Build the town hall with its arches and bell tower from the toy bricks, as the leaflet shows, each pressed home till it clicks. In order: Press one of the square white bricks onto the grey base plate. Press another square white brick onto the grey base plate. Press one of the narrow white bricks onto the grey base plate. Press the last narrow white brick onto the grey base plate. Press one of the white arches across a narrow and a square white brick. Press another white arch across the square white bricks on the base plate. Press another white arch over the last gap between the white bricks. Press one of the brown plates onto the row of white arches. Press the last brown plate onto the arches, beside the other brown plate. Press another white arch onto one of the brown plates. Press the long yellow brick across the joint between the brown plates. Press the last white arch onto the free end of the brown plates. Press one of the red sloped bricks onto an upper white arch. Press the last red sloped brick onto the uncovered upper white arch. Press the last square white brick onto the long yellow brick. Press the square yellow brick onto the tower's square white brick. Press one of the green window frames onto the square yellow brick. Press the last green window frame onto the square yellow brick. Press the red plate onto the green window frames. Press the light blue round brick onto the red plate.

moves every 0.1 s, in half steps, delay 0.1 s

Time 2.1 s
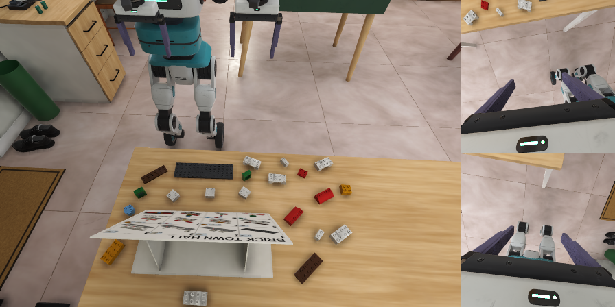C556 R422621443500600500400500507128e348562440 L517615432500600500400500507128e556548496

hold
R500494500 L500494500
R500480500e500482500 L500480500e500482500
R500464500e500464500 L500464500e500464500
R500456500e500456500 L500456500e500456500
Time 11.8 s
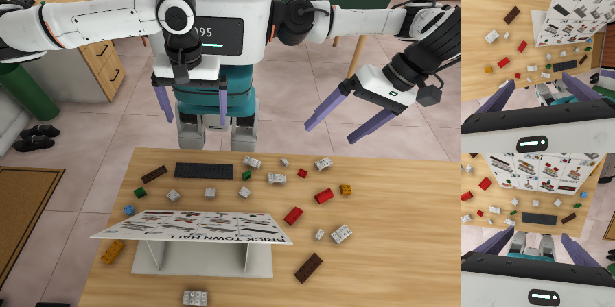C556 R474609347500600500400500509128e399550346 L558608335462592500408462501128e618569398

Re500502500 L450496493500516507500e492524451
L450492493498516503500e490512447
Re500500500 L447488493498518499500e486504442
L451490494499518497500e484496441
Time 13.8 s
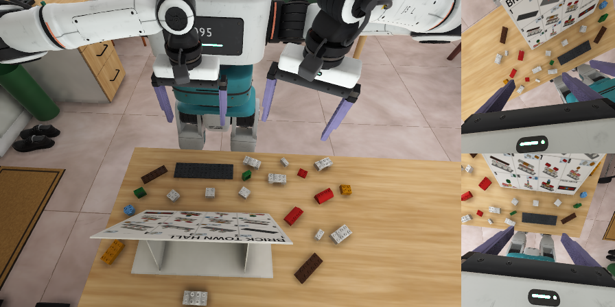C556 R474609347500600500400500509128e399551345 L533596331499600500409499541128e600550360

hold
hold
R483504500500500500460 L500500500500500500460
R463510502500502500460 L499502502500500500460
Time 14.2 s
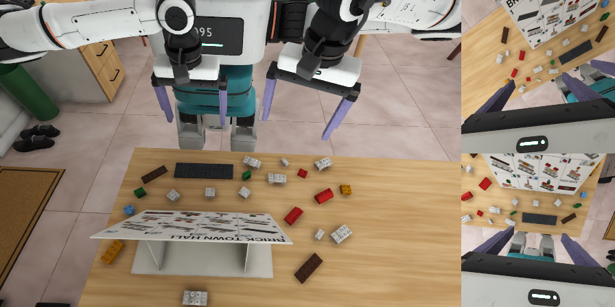C556 R474609347500600500400500509128e399550345 L533596330500600500409500541128e599548360

R445516504500514500460 L493518500501500498460
R431520502500528500500 L488536499501500498460
R420522501502540501500 L482554498500502500460
R413524504502550501460 L478568497499504502468
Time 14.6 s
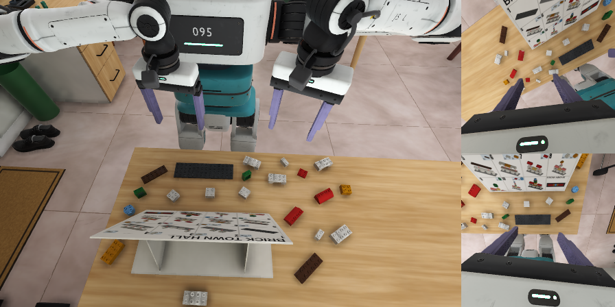C556 R461612348501600499403501524097e388553349 L531601330500600500409500541069e599549359

R410524505502554501460e417512555 L473580497500506500500
R410524505501556503500e420512562 L471586497500508500500
R413526504501558503500e427518566 L471588497500508500500e486522474
R414526502500558500500e433520571 L472590498499508502500e481524475
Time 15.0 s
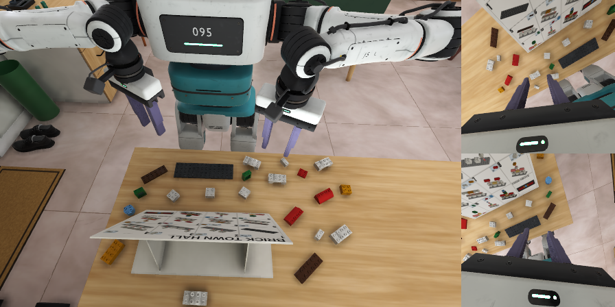C556 R441618349500600500421500562049e369557361 L525619330500600501411500546048e596555354

R414526502500558500500 L471590497499510502500e480528472
R413526504501558503500 L471590497499510502500
R411528503501556503500 L471588497500510500500
R414530502500554500500 L473588497500508500500
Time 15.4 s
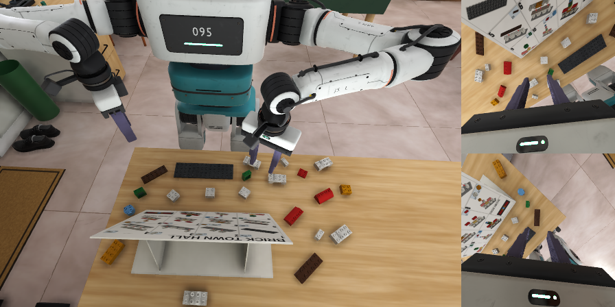C556 R421624349500600500456500590049e354562378 L519640329500600501415500552048e592561348

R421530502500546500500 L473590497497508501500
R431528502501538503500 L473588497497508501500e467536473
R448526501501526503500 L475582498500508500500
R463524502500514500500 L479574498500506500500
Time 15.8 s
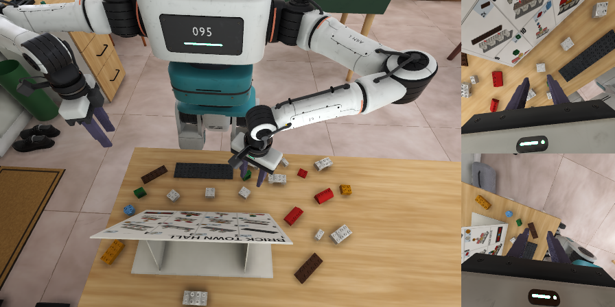C556 R405630350500600500488500599049e347568396 L513659328501600500418500557048e584570341

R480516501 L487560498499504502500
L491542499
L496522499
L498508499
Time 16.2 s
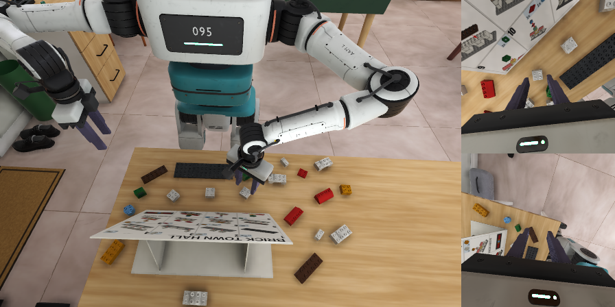C556 R401633350501600500492500600049e345570401 L510671328500600500420500560048e579577338

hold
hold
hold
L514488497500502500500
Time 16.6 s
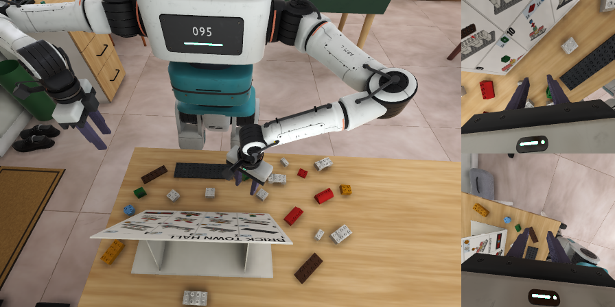C556 R401633350500600500492500600049e345570401 L510672328500600500420500560048e579578338

L528482495500504500500
L531496494500506500500
L524510497500508500500
L514510497500506500500
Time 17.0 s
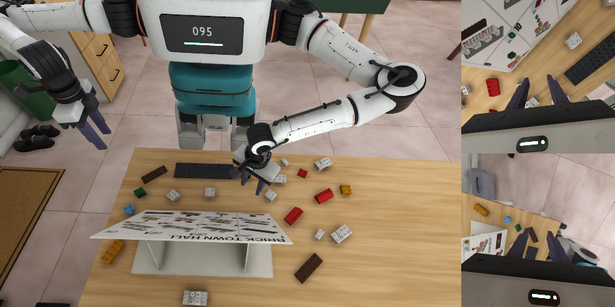C556 R401633350500600500492500600049e345570401 L515670327500600500422500562048e583576340

hold
hold
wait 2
L517496500
L537490496e530484520
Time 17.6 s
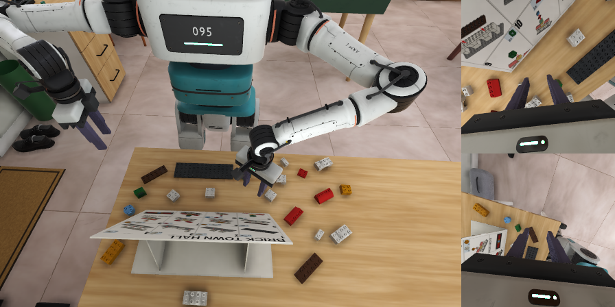C556 R401633350500600500492500600049e345570401 L516671327500600500423500564048e585577341

L555488494500504500500
L566492491500506500500
L557504495500504500500
L537516496500504500500
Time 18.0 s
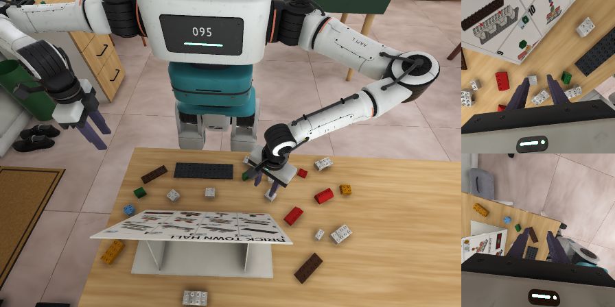C556 R401633350500600500492500600049e345570401 L527669326500600500425500566048e594574348

L518514498
hold
hold
hold
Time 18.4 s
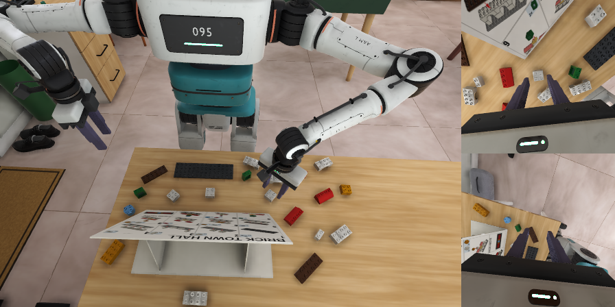C556 R401633350500600500492500600049e345570401 L532671325500600500426500567048e597575351

hold
L500516500
L500532500
L499542502
L498542499500498500500
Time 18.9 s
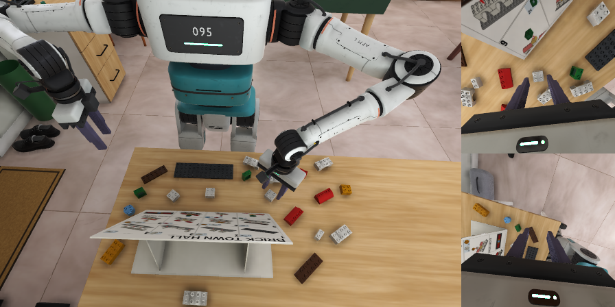C556 R401633350500600500492500600049e345570401 L532675325500600500426500567048e596577351

L500534500
L500524500
L500512500
hold
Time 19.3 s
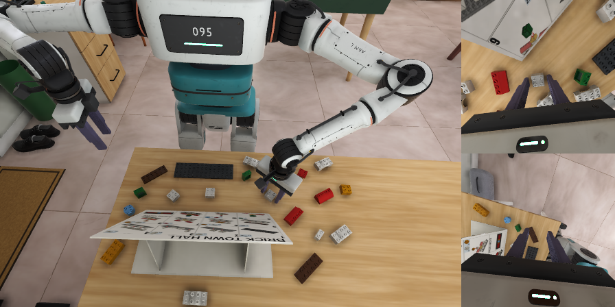C556 R401633350500600500492500600049e345570401 L532682325500600500425500566048e594580349

hold
L500500500500500500460
L500500500500500500460
L500500500500500500460
L500500500500500500465
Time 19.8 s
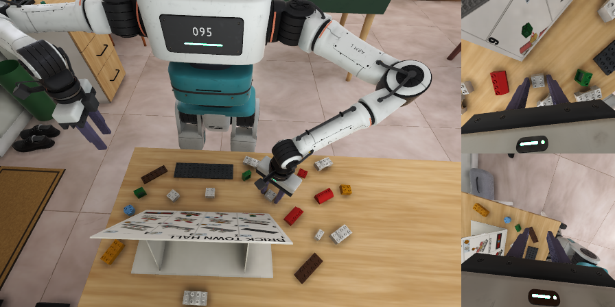C556 R401633350500600500492500600049e345570401 L532683325500600500425500566035e594581349

hold
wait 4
L499480502e501482498
Re501498498 L493460503500502500500e503476499
L479444510500512500500
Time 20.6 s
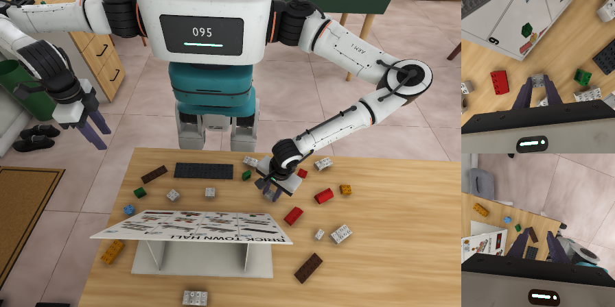C556 R401633350500600500492500600049e345571401 L532681325500600500425500566030e594579349

L463438519500522500500
L444446530501530498500
L425458536501536498500
L413474543500542500500e434488451
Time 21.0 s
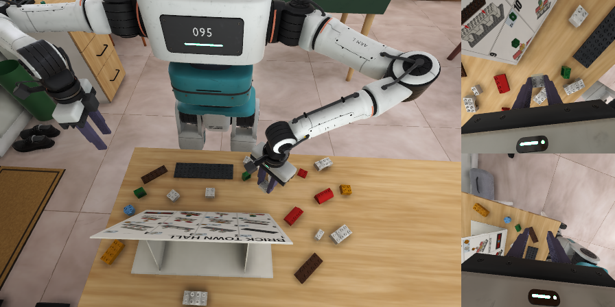C556 R401633350500600500492500600049e345570401 L524669329500600500436500577030e592574347

L409488545502544501500e425494450
L409498545502544501500e414502452
L409504545502542501500e406510456
L409512545499542502500e401514465
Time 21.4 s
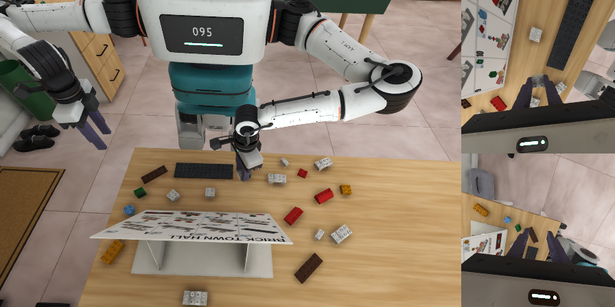C556 R401633350500600500492500600049e345570401 L504665339501600500465500594030e575573336

L412520545501540503500
L423530540501534503500
L438538531500528500500
L461542519500520500500
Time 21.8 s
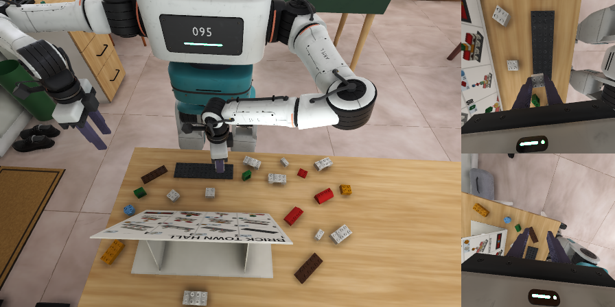C556 R401633350500600500492500600049e345570401 L485670349500600500494500600030e554578329

L479540510501510503500
L492528504501504503500
L500518500
L500510500
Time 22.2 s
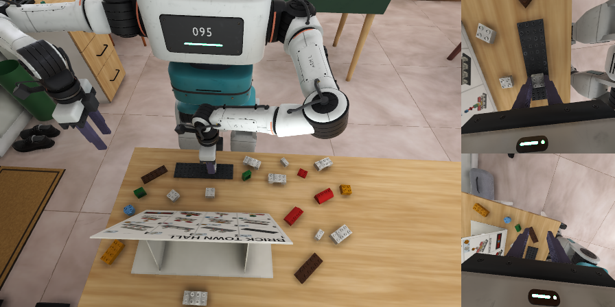C556 R401633350500600500492500600049e345570401 L480678352500600500504500600030e546583329

L500506500
L500504500
hold
hold
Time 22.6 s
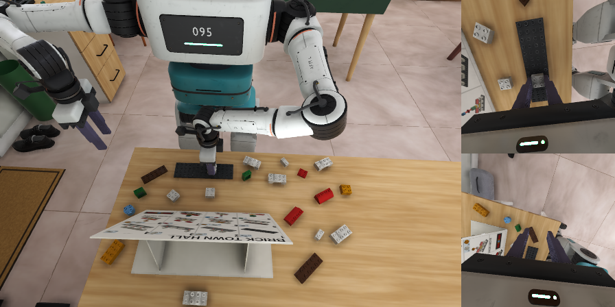C556 R401633350500600500492500600049e345570401 L480679352500600500504500600030e546585329

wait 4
L501500498
L501502498
L500504500
L502506501
L502508501
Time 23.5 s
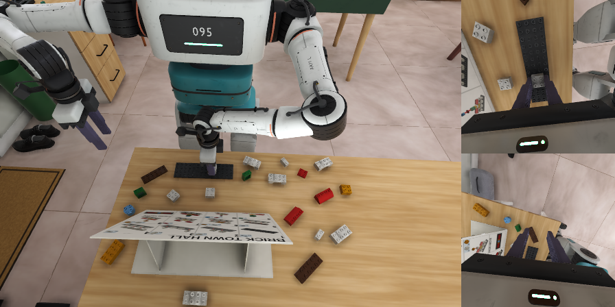C556 R401633350500600500492500600049e345570401 L480680351500600500504500600030e546585329

L500510500
L500514500
L500518500
L500514500
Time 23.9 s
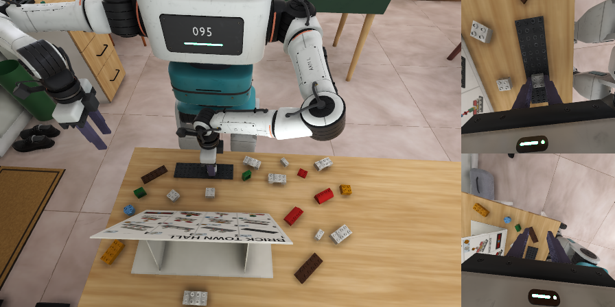C556 R401633350500600500492500600049e345570401 L480681352500600500504500600030e546586329

hold
L500508500
L500502500
hold
L500500500
hold
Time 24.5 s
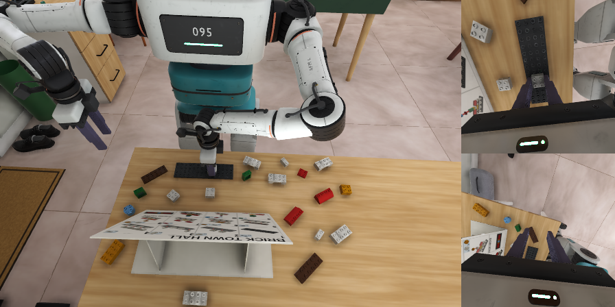C556 R401633350500600500492500600049e345570401 L480681352500600500504500600030e546586329

hold
L500500500500500500511
hold
hold
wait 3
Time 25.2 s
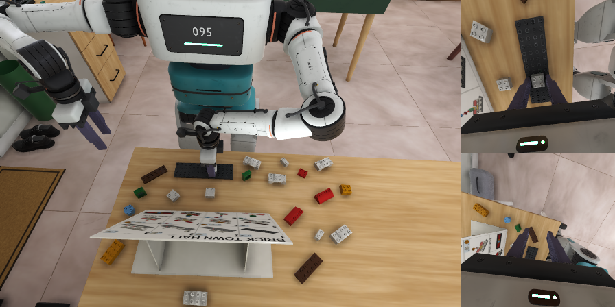C556 R401633350500600500492500600049e345570401 L480681352500600500504500600041e546586329

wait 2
L494482494e494486498
L483466486500496500500e491476496
L465460474500478500500e478480497
L449462461500460500500e468486498
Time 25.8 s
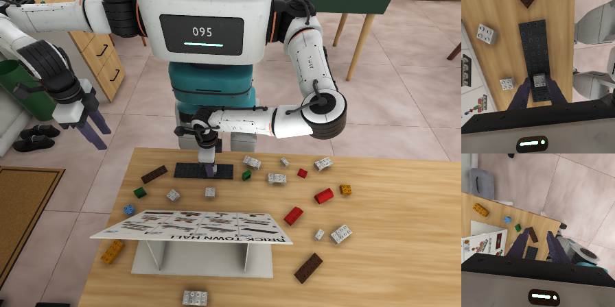C556 R401633350500600500492500600049e345570401 L478677350500600500503500600041e545583329

L437470453500446500500
L433476450500438500500
L431482449500434500500
L431486449499434502500
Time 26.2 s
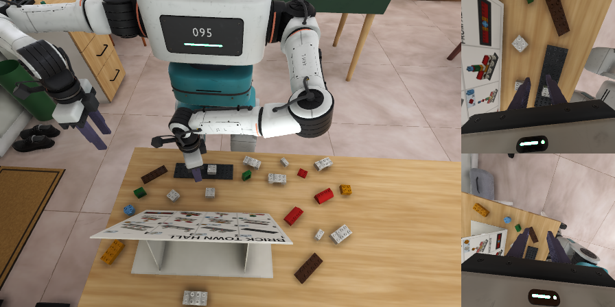C556 R401633350500600500492500600049e345570401 L465670340500600500465500594041e536582328

L433492450499440502500
L439498452500450500500e443506513
L452508463498466499500e448506513
L467518473497480501500e466510511
